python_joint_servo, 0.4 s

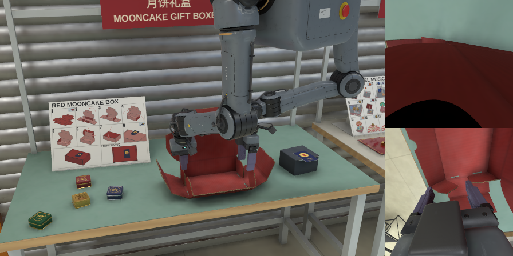R joints -10 16 -53 100 -9 -79 1, 197 -12 117, 2 4 -100, 89 -45 0, 80. L joints -8 1 -10 84 -13 -65 -5, 386 139 81, 16 -14 -98, -46 -89 5, 0. Torso joints 679. Base. Camera -644 973 775, 70 -60 -37, -65 -76 -1
right.servo_j([-0.173, 0.276, -0.933, 1.745, -0.157, -1.377, 0.013])
right.gripper.move(0.080)
left.servo_j([-0.147, 0.014, -0.176, 1.474, -0.227, -1.133, -0.087])
left.gripper.move(0.000)
torso.move(0.679)
base.move(0.000, 0.000, 0.000)

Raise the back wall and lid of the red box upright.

right.servo_j([-0.174, 0.317, -1.001, 1.758, -0.121, -1.393, 0.048])
left.servo_j([-0.144, 0.013, -0.176, 1.453, -0.227, -1.113, -0.089])
left.gripper.move(0.001)
